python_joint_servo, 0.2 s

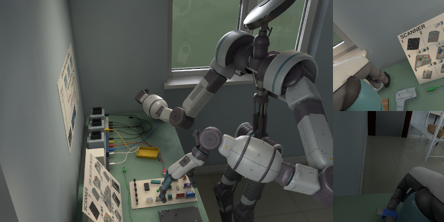R joints 40 6 85 79 -72 -101 143, 176 -744 747, -24 -32 -92, -75 66 -4, 1, tips 24 42 133, 27 73 135, 9 54 84. L joints 42 57 -38 123 41 -81 48, 604 273 1054, 0 0 -100, -100 0 0, 119, tips 21 14 152, 30 -130 154, 6 -130 154. Torso joints 569. Base. Camera 1069 1058 1911, -40 -78 -49, -89 46 1
right.servo_j([0.693, 0.109, 1.492, 1.386, -1.254, -1.766, 2.487])
right.gripper.move(0.001)
right.move_thumb(0.024, 0.042, 0.133)
right.move_index(0.027, 0.073, 0.135)
right.move_middle(0.009, 0.054, 0.084)
left.servo_j([0.731, 0.995, -0.662, 2.145, 0.708, -1.412, 0.842])
left.gripper.move(0.119)
left.move_thumb(0.021, 0.014, 0.152)
left.move_index(0.030, -0.130, 0.154)
left.move_middle(0.006, -0.130, 0.154)
torso.move(0.569)
base.move(0.000, 0.000, 0.000)

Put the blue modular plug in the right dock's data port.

right.servo_j([0.709, 0.109, 1.504, 1.391, -1.276, -1.759, 2.478])
right.gripper.move(0.000)
right.move_thumb(0.025, 0.049, 0.129)
right.move_index(0.029, 0.064, 0.131)
right.move_middle(0.009, 0.054, 0.080)
left.servo_j([0.732, 0.996, -0.661, 2.147, 0.708, -1.414, 0.843])
left.move_thumb(0.021, 0.013, 0.152)
